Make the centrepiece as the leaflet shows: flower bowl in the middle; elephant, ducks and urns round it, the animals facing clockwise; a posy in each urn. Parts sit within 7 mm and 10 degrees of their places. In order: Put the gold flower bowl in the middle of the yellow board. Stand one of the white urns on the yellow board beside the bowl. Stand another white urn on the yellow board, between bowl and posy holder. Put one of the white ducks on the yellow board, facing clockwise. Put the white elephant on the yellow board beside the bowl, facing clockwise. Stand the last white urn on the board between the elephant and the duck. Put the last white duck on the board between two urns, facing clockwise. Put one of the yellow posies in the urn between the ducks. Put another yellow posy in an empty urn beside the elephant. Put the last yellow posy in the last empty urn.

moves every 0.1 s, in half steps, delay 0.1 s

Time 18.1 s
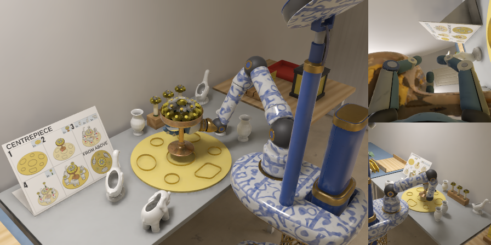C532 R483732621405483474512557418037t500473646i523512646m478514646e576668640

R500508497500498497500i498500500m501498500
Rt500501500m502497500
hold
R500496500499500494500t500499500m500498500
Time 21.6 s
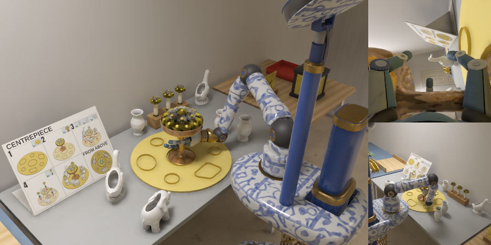C532 R484748619404491472514570430081t500452647i542524646m458524646e573678642

R521504506508500493500
R537506511513500490500e510470493
R549510515516500485500e514460488
R558512516520500480500
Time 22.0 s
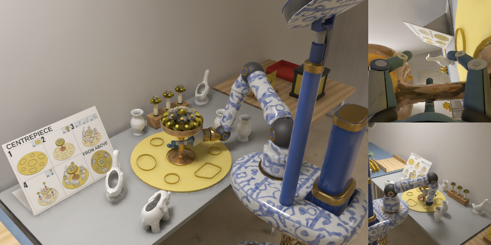C532 R490750621404499472518574435081t500452647i542524646m458524646e575671641

R563512520524498478500
R566510519526496472500
R566508519525496466500
R568502519525496461500
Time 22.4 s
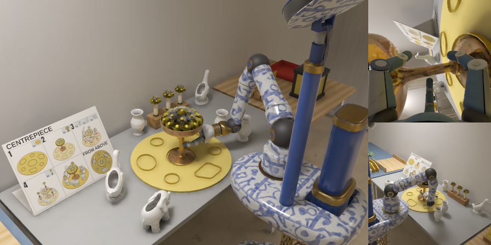C532 R504753625406521472533579449081t500452647i542524646m458524646e580658635

R570496520525496456500
R570484520522494454500
R570474520519496454500
R570464520515498456500
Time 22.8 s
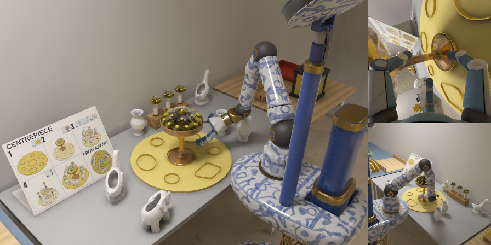C532 R520752630419553476559573464081t500451647i542524646m458524646e582639619

R568458519515498461500t500497500i503501500m498501500
R561458519523492472500t500492500i507504500m493504500
R555462517535484486500t500489500i510506500m490506500
R544468515545478494500
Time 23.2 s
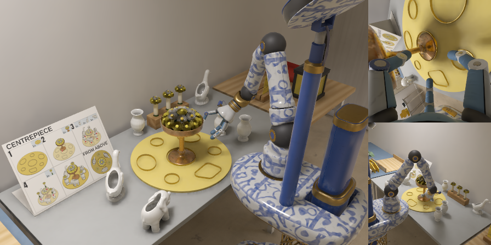C532 R535744634434574484575562477090t500447647i546526646m454526647e586627602

R535474514548474496500
R521476516546474495500i502501500
R508480519545474494500
R499484522546472489500
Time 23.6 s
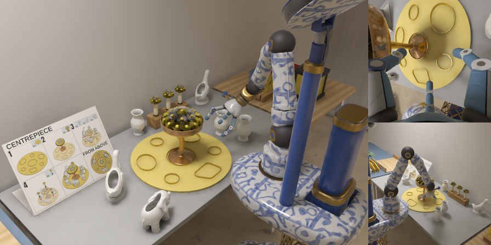C532 R541739638438579499578561513104t500440647i552530646m448530646e589622592

R495486524545470487500
R498486526545470484500
R502488527543468483500
R505488526541466479500
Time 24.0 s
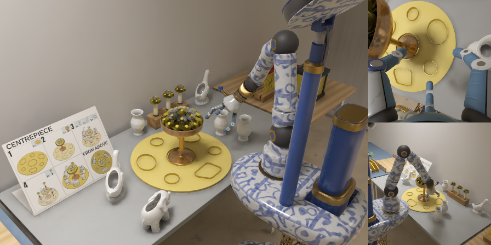C532 R541736645446583514575539553104t500440647i552530646m448530646e590620586

R508488526540466477500
R509488524536466475500
R509488524534464471500
R508488526533462470500
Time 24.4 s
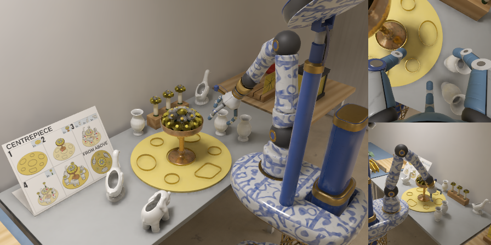C532 R543734650456587523564512576104t500440647i552530646m448530646e590619583

R511488526528462469500
R512490527524462468500
R513492530522460467500
R513496530519458464500
